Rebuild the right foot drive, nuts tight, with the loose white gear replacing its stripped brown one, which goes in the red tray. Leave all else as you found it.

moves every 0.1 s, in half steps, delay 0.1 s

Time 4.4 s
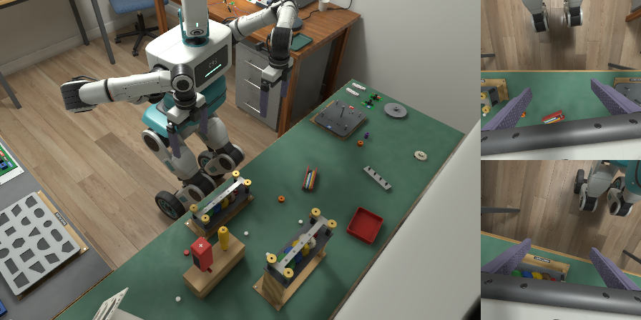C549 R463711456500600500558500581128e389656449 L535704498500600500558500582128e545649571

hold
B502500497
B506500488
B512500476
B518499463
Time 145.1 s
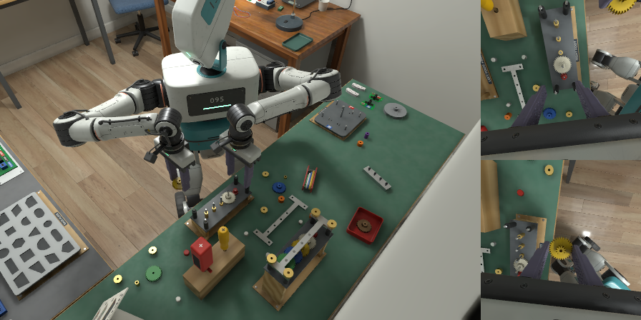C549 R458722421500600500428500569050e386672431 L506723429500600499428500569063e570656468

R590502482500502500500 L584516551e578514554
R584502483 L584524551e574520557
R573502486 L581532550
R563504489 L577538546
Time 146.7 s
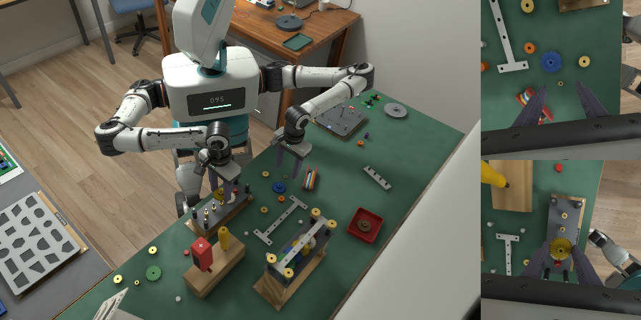C549 R489728416500600500429500570050e415672424 L548746455500600500428500569063e607674501

R500514500 L500524498500498500500
R500516498 L500532498
R500514498 L500532500
R500516500 L500526500
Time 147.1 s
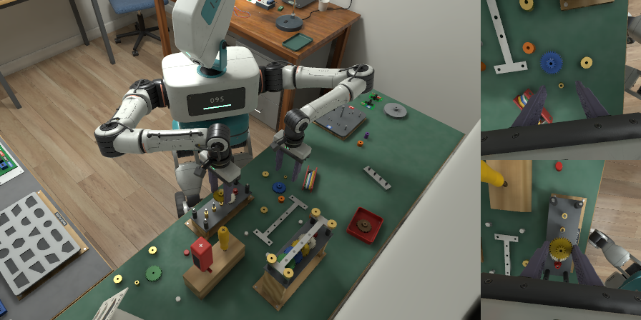C549 R489730416500600500429500570050e415673423 L548750454500600500427500569063e607676500

R500520500 L500518500
R500524500 L500510500
R500524500
R500524500
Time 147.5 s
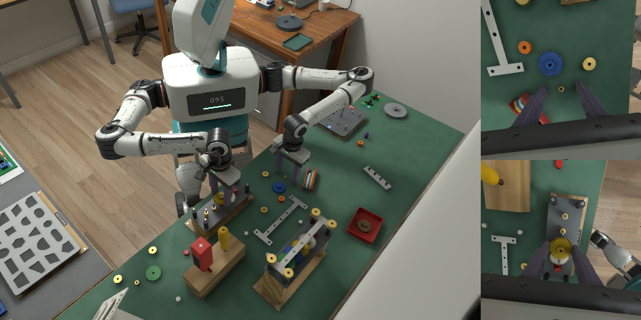C549 R489735416500600500429500570050e415675423 L548755454500600500427500569063e607677499

R500522500e498502500 L500500500
R500518500e498502500
R500512500
hold
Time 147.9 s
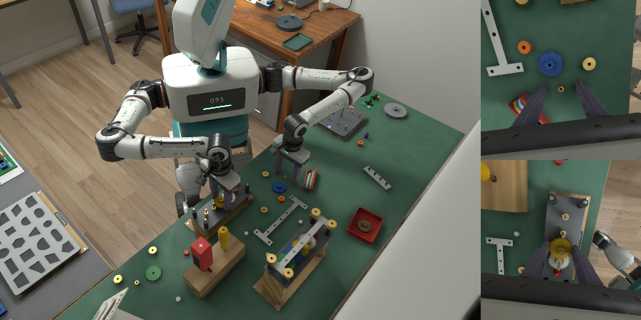C549 R489739416500600500429500570050e414677422 L548755454500600500427500569063e607678500

R500502500
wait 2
R500502500502500500515 L500500500500500500460
L500500500500500500460
L498500500500500500460
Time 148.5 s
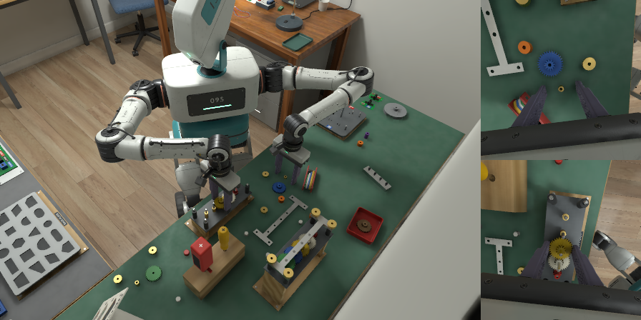C549 R489740416500600500429500570050e414677422 L548755454500600500427500569063e607678500

hold
L500500500500500500460
L500500500500500500460
hold
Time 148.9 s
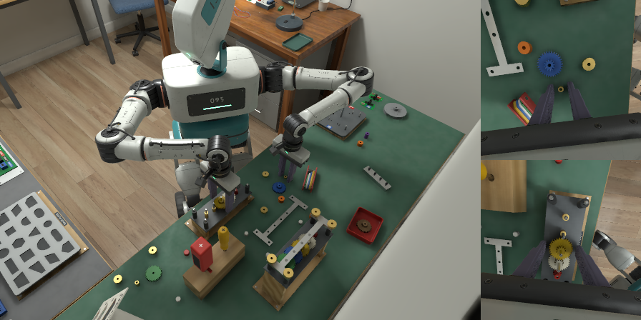C549 R489740416500600501429500570065e414678422 L548755454500600500427500569023e607678499

hold
hold
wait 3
R500492500
R500476500
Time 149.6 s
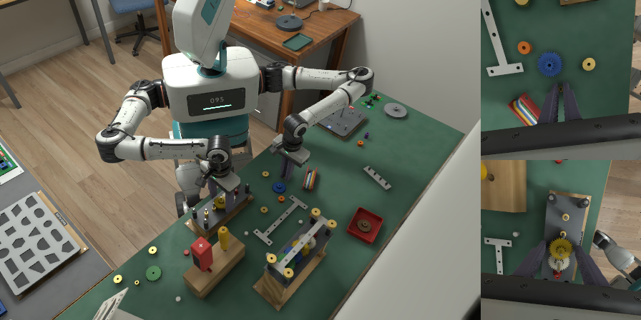C549 R489740416500600501429500570065e414678422 L548755454500600500427500569011e607678499

R500456500500504500500
R500438500498508500500
R488432487500526500500 L500492500
R467440464500554500500e477468511 L500478500
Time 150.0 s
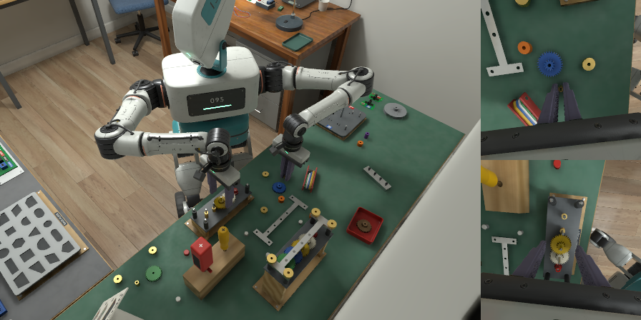C549 R489732416500600500431500572065e415674423 L548755454500600500427500569011e607678499

R444460443500574500500e461474511 L500460498
R430482431500580500500e455488510 L497444496
R425498423500582500500e455500508 L482434488
R425506421500582502500e461506507 L462428475
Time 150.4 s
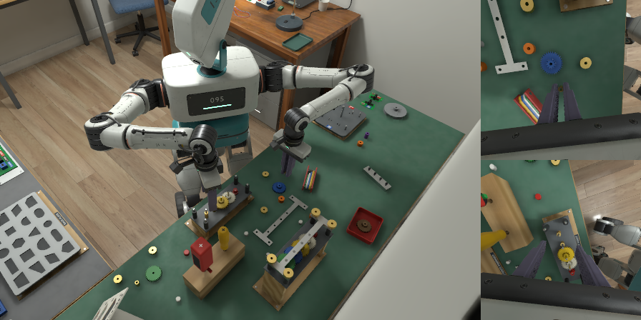C549 R478722405500600500474500596065e407669425 L547747454500600499427500569011e607674500

R425510421500582502500e467506507 L445432463
R427516423500580500500e472508504 L432442457
R427520423498580500500e474510503 L425450452
R427526425498580500500e482514500 L420456448
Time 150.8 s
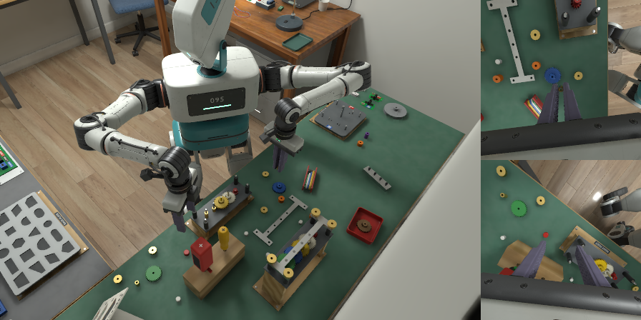C549 R462724388500600501535499594065e400670427 L537732447500600500427500569011e598665490

R428530427500580502500e488516500 L418466448
R428534427500582502500e496516497 L418474446
R432534428498582500500e501516494 L416482445
R436534432498580500500e509518493 L416490445
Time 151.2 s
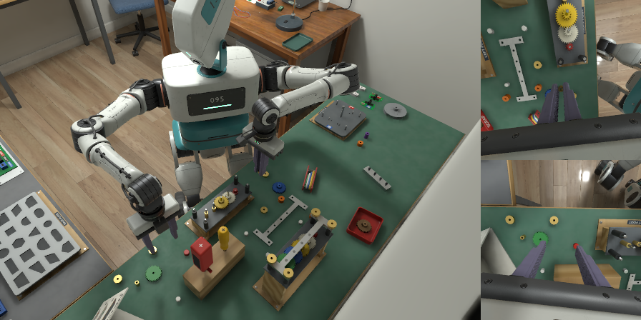C549 R446731371500600501583499556065e397673426 L519724435500600500427500569011e582658475

R443530439498580502500e517516492 L420494446
R448528446498580502500e521516489 L425498450
R458526455498580500500e521516489 L433500454
R467530464498580500500e519518491 L442502461
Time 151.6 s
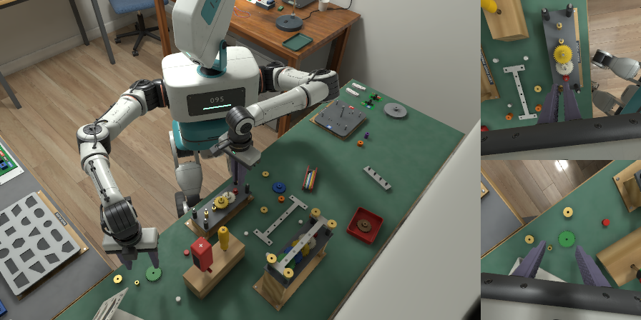C549 R434737358500600501600500499065e401677424 L501723424500600501427500569011e564657464

R479530477498580502500e515518492 L453508468
R490528487500582502500e508512499 L464518475
R497520494500564500500 L478524485
R500510498498530500500 L489524493
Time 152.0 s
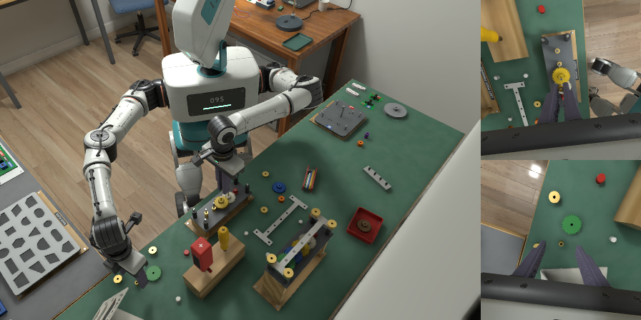C549 R428744352500600501581500441065e404681423 L491724417500600500427500569011e552659459

L496518497
hold
hold
hold
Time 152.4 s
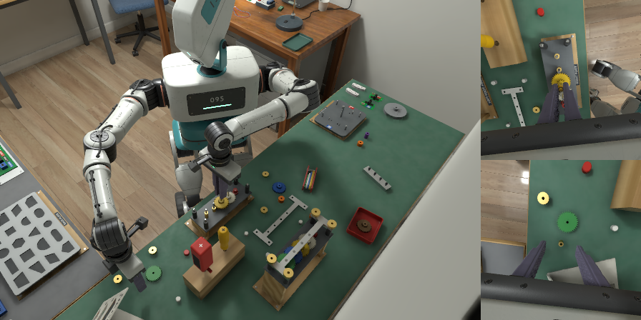C549 R428745352500600500572500431065e403681423 L489728416500600500427500569011e551661458

R500512502 L500508500
R502524502 L500516500
R500532500 L500518500
R500530500 L500514500
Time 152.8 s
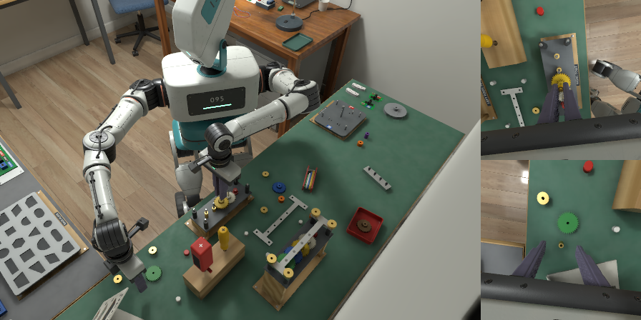C549 R429748352500600500572500431065e403682423 L489730416500600500427500569011e551661458

R500526500 L500516500
R500520500 L500522500
L500520500
L500516500
